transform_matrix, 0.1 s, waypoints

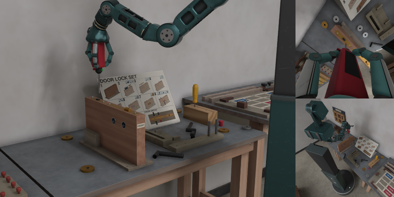R 645 42 369, 2 1 -100, -98 21 -2, 39, tips 0 -24 151, 27 16 151, -24 14 151. Base. Camera -189 1386 592, 40 -89 -23, -91 -41 0
matrix: -0.206 -0.978 0.024 0.645 -0.978 0.206 0.007 0.042 -0.011 -0.022 -1.000 0.369; gripper: 0.039; thumb: 0.000 -0.024 0.151; index: 0.027 0.016 0.151; middle: -0.024 0.014 0.151
base: 0.000 0.000 0.000

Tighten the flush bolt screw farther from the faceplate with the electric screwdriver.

matrix: -0.223 -0.974 0.024 0.686 -0.975 0.223 0.001 0.021 -0.007 -0.023 -1.000 0.369; gripper: 0.024; thumb: 0.000 0.017 0.121; index: -0.024 -0.011 0.104; middle: 0.025 -0.014 0.103
